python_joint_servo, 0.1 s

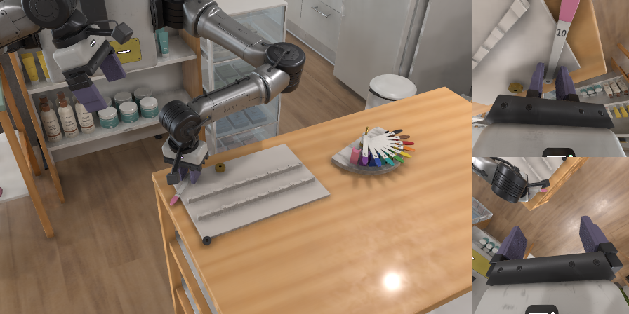R joints 102 23 -71 91 -79 94 11, 526 -26 336, 13 31 -94, 88 -47 -3, 94. L joints 77 35 -87 109 82 -94 33, 461 131 22, -9 8 -99, -66 -76 0, 24. Torso joints 623. Base. Camera 1290 -50 768, -72 27 -64, 35 94 0
right.servo_j([1.780, 0.402, -1.238, 1.595, -1.387, 1.632, 0.186])
right.gripper.move(0.094)
left.servo_j([1.339, 0.605, -1.525, 1.896, 1.431, -1.648, 0.577])
left.gripper.move(0.024)
torso.move(0.623)
base.move(0.000, 0.000, 0.000)

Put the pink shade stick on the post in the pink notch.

left.servo_j([1.336, 0.605, -1.527, 1.896, 1.426, -1.645, 0.576])
left.gripper.move(0.000)
